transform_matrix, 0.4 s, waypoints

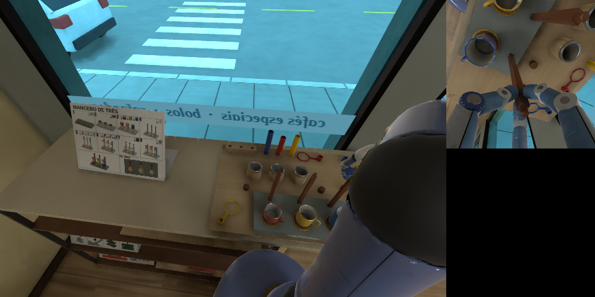R 402 -187 226, 18 0 -98, 98 0 18, 9, tips 0 -12 146, 11 6 147, -12 6 147. Base. Camera 20 161 698, 69 9 -72, 12 -99 0
matrix: -0.004 0.983 0.185 0.402 1.000 0.004 0.000 -0.187 -0.001 0.185 -0.983 0.226; gripper: 0.009; thumb: 0.000 -0.012 0.146; index: 0.011 0.006 0.147; middle: -0.012 0.006 0.147
base: 0.000 0.000 0.000

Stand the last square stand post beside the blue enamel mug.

matrix: -0.004 0.983 0.184 0.402 1.000 0.004 0.000 -0.188 -0.001 0.184 -0.983 0.222; gripper: 0.000; thumb: 0.000 -0.008 0.144; index: -0.001 0.001 0.141; middle: -0.001 0.004 0.141
